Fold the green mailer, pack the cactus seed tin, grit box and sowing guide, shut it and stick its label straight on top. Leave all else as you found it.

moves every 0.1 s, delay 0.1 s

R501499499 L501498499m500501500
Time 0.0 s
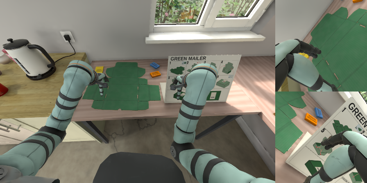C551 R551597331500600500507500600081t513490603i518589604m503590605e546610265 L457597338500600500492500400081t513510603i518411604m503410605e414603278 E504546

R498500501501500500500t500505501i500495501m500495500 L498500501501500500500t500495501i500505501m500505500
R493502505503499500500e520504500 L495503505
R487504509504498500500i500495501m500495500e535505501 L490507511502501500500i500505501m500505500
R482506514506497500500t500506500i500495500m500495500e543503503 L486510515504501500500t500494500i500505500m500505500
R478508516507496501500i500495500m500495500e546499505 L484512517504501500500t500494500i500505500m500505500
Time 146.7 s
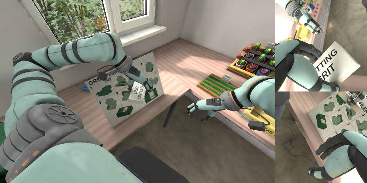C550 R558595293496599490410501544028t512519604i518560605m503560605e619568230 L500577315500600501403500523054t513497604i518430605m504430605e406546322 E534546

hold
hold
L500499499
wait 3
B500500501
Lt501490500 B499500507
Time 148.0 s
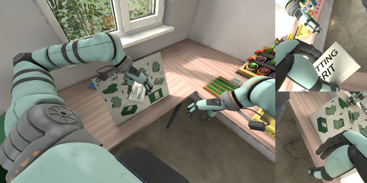C550 R557595293496599490410501544028t512519604i518560605m503560605e619568230 L500577315500600500403500523054t513497604i518430605m504430605e406546322 E534546

B494502556
B494502562
B494502567
B493502572
B492502576
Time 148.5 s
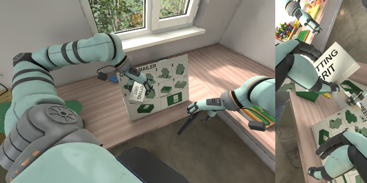C550 R557595293496599490410501544028t512519604i518560605m503560605e619568230 L500577315500600500403500523054t513497604i518430605m504430605e406546322 E534546

B492502578
B492503580
B492503581
B492502581
B492502579
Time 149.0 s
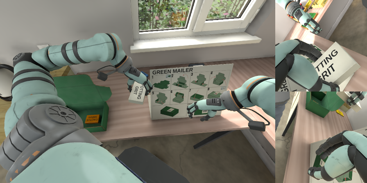C550 R557595293496599490410501544028t512519604i518560605m503560605e618568234 L500577315500600500403500523054t513497604i518430605m504430605e403546319 E534546

B492502577
B492502575
B493502571
B494502566
B494502560
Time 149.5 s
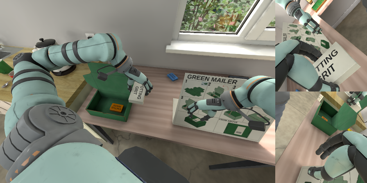C550 R558595293496599490410501544028t512519604i518560605m503560605e619568230 L500577315500600500403500523054t513497604i518430605m504430605e406546322 E534546

B494502553
Lt502489500m499504499 B495502546
B497501539
B497501532
B498501523
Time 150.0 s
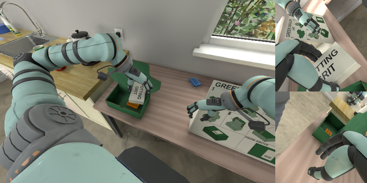C550 R558595293496599490410501544028t512519604i518560605m503560605e620568230 L500577315500600500403500523054t514497605i517430605m503430605e407546322 E534546

B499501514
Lt499489500i501507500m500503500
hold
hold
L495504506500501500500 B500500500
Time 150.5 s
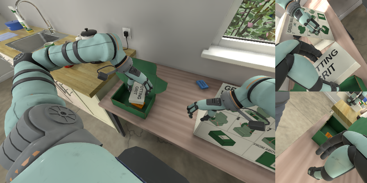C550 R558595293496599490410501544028t512519604i518560605m503560605e619568230 L500577315500600500403500523055t513497605i518430606m503430605e406546322 E534546

L489511516500503500500
L482519526500505500500
L477525534500506500500
L475528537501507500500
L476529537501507500500
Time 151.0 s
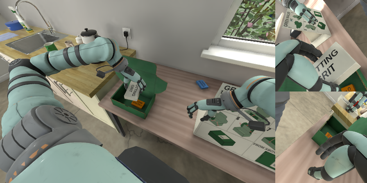C550 R558595293496599490410501544028t512519604i518560605m503560605e619568230 L493586327500600499404500529055t513497604i518430606m503430605e401550318 E534546

L477530535501507501500
L479533533501506501500
L481537530501505501500
L483540526501505501500
L488544517
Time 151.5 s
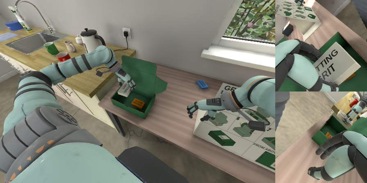C550 R558595293496599490410501544028t512519604i518560605m503560605e619568230 L481605346500600500409500541055t513497604i518430606m503430605e402562316 E534546

L494548509501502500500
L498551502e513536495
L501549499e513534493
L501534498e510523495
L501518498
